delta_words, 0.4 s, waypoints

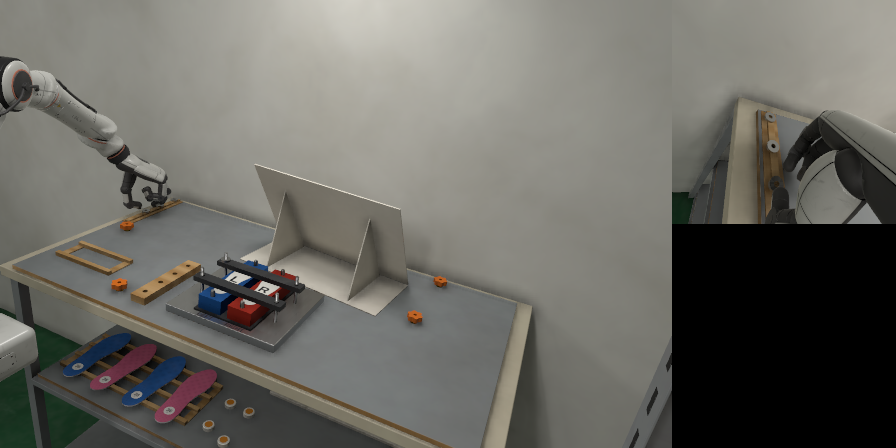R -520 650 1490, 0 100 0, 81 0 59, 12, tips 24 43 155, 24 91 157, 9 61 105, -14 57 94, -31 56 85. Base. Camera 683, 4 39 92, 99 -11 0

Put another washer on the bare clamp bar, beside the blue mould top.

R down 13 tipaway 0 open 1t500499500i500500500m500500500r500500500l500500500 B500500500
